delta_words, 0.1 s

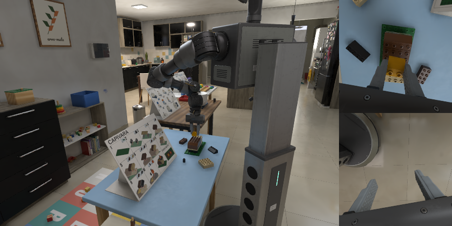R 652 477 1337, 0 100 0, 22 0 98, 74. L 146 497 1148, 0 100 0, -88 0 48, 30. Base. Camera 619, -1 30 95, 100 3 0

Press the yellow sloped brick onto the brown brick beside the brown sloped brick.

R right 0 L left 3 down 12 near 5 ccw 5 close 30 B500500500
